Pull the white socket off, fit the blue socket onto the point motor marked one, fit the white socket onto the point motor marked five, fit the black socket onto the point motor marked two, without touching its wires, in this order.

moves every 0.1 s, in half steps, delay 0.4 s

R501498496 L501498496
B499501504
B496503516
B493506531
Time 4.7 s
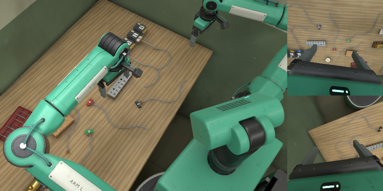C559 R574732462500600500434500425110e661678430 L484720388500600500434500425110e433677311

B490509545
B487512557
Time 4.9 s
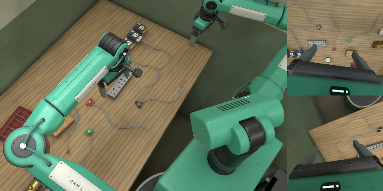C559 R574732462500600500434500425110e661679430 L484720388500600500434500424110e433677311

B485513565
L501498496 B484513568
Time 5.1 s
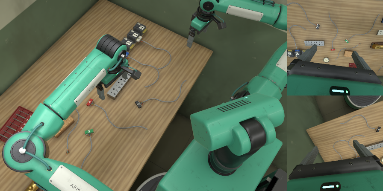C559 R569733461500600499437500423110e659679431 L481720384500600500437500422110e433677307

B484513568
B485513565
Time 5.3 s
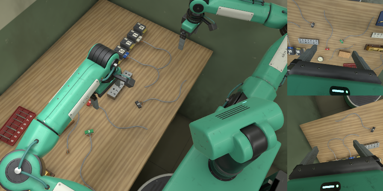C559 R557732457500600499443500418110e650678434 L475720374500600500443500418110e433677295

B487511558
B489509548
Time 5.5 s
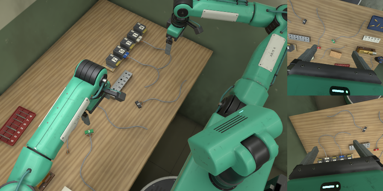C559 R541732449501600500452500413110e637678437 L468720358500600500452500412110e435677277

B492507535
B496504519
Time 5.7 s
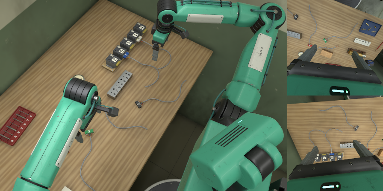C559 R526732441500600500461500408110e622679438 L463720343500600500461500408110e438677259

hold
hold
